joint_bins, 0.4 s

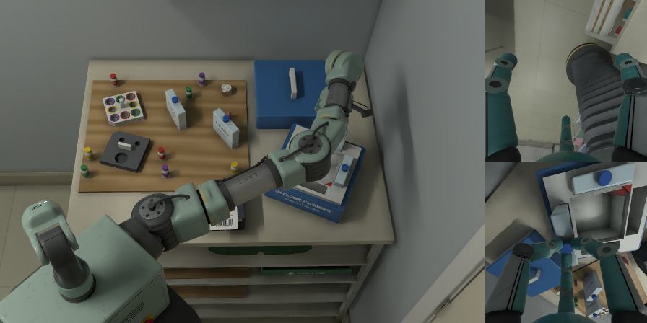R joints 76 118 -81 55 -119 110 14, 0 -818 1013, -2 -1 -100, 37 93 -2, 13, tips 0 -14 146, 14 8 146, -12 7 145. L joints 106 22 -90 103 -112 114 -46, 449 56 1085, 0 0 -100, 0 -100 0, 142, tips 0 82 147, 71 -41 147, -71 -41 147. Torso joints 380. Base. Camera -449 110 2362, 34 -42 -84, -74 -67 4

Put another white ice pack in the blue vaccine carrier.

154 126 94 130 134 106 140 0 128 128 128 128 128 128 128 128 128 128 128 128 128 128 128 128 255 128 128 128 128 128 128 128 128 128 128 128 128 128
